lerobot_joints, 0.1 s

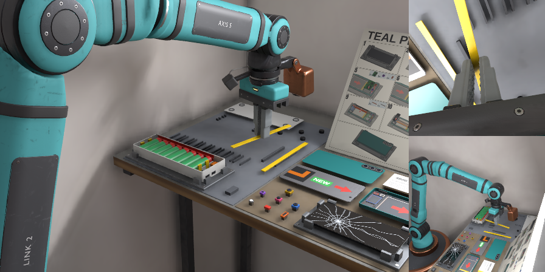R joints 33 12 95 0 72 13, 655 -388 865, 1 0 -100, 73 69 0, 9. Camera -405 -367 1337, 90 10 -41, 10 -100 -2
{"j1.pos": 33.2, "j2.pos": 12.0, "j3.pos": 95.2, "j4.pos": 0.2, "j5.pos": 72.3, "j6.pos": 13.5, "grip.pos": 8}

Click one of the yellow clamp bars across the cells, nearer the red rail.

{"j1.pos": 29.0, "j2.pos": 7.6, "j3.pos": 99.8, "j4.pos": 0.1, "j5.pos": 72.2, "j6.pos": 44.7, "grip.pos": 0}
